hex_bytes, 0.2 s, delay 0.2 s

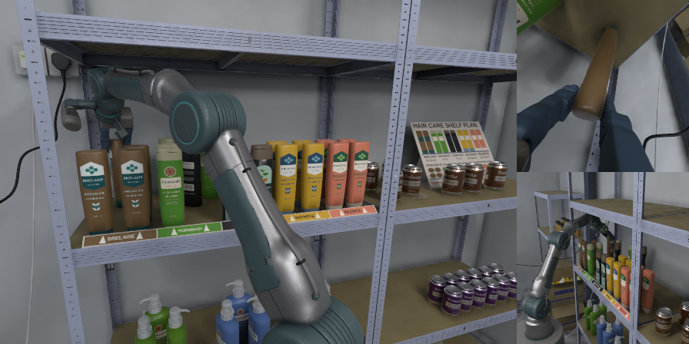R -468 123 888, -38 73 57, -83 0 -56, 39. Base. Camera 1333, 0 22 98, 100 -1 0

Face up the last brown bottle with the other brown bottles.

7F08037E9800800800AD0800800800
